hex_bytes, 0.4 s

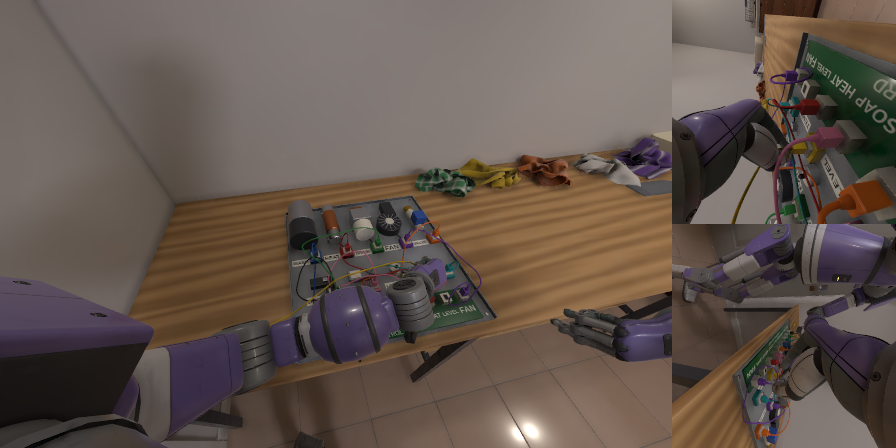R 442 434 168, -34 65 68, -90 -1 -44, 13, tips 15 27 125, 15 67 126, 6 43 74, -10 40 66. L 209 514 328, -13 68 72, -97 7 -24, 0, tips 14 -41 122, 17 -55 124, 6 -43 67, -10 -41 60. Base. Head 18 46. Camera 1414, 0 72 70, 100 0 0

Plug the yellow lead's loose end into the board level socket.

800800800800800800DCD8008008008008008008008008008008008007B17F470B800800800DB17FA8508137ED79D80C8017FB825801806827800800800800800
